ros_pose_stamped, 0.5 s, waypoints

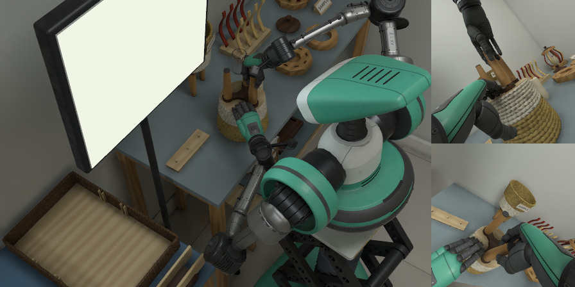R 457 -117 245, -2 1 -100, 100 -5 -2, 16, tips 15 34 123, 21 64 125, 4 64 125, -12 60 121, -28 63 109. L 442 -78 115, 64 -41 -65, -59 28 -75, 79, tips 15 0 124, 21 -94 125, 4 -94 126, -12 -94 121, -28 -95 107. Base. Camera -350 832 1506, 45 -43 -78, -72 -69 -4
right_pose: {position: {x: 0.4570, y: -0.1175, z: 0.2452}, orientation: {x: -0.725, y: -0.689, z: 0.003, w: 0.009}}
right_gripper: {position: 0.0156}
right_thumb: {thumb_x: 0.0147, thumb_y: 0.0336, thumb_z: 0.1233}
right_index: {index_x: 0.0210, index_y: 0.0642, index_z: 0.1249}
right_middle: {middle_x: 0.0038, middle_y: 0.0641, middle_z: 0.1247}
right_ring: {ring_x: -0.0122, ring_y: 0.0604, ring_z: 0.1212}
right_little: {little_x: -0.0278, little_y: 0.0627, little_z: 0.1092}
left_pose: {position: {x: 0.4421, y: -0.0779, z: 0.1147}, orientation: {x: -0.470, y: 0.778, z: -0.375, w: 0.182}}
left_gripper: {position: 0.0787}
left_thumb: {thumb_x: 0.0152, thumb_y: -0.0003, thumb_z: 0.1241}
left_index: {index_x: 0.0210, index_y: -0.0938, index_z: 0.1253}
left_middle: {middle_x: 0.0039, middle_y: -0.0942, middle_z: 0.1256}
left_ring: {ring_x: -0.0123, ring_y: -0.0943, ring_z: 0.1212}
left_little: {little_x: -0.0280, little_y: -0.0954, little_z: 0.1068}
base: {forward: 0.0000, left: 0.0000, turn_left: 0.000}

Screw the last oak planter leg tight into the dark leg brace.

right_pose: {position: {x: 0.4625, y: -0.1186, z: 0.2438}, orientation: {x: -0.975, y: -0.224, z: 0.007, w: 0.001}}
right_gripper: {position: 0.0011}
right_thumb: {thumb_x: 0.0182, thumb_y: 0.0626, thumb_z: 0.1103}
right_index: {index_x: 0.0200, index_y: 0.0472, index_z: 0.1189}
right_middle: {middle_x: 0.0049, middle_y: 0.0560, middle_z: 0.1217}
right_little: {little_x: -0.0277, little_y: 0.0635, little_z: 0.1092}
left_pose: {position: {x: 0.4424, y: -0.0780, z: 0.1093}, orientation: {x: -0.470, y: 0.782, z: -0.369, w: 0.176}}
left_gripper: {position: 0.0628}
left_thumb: {thumb_x: 0.0152, thumb_y: 0.0002, thumb_z: 0.1247}
left_index: {index_x: 0.0213, index_y: -0.0918, index_z: 0.1246}
left_middle: {middle_x: 0.0039, middle_y: -0.0804, middle_z: 0.1244}
left_ring: {ring_x: -0.0125, ring_y: -0.0934, ring_z: 0.1216}
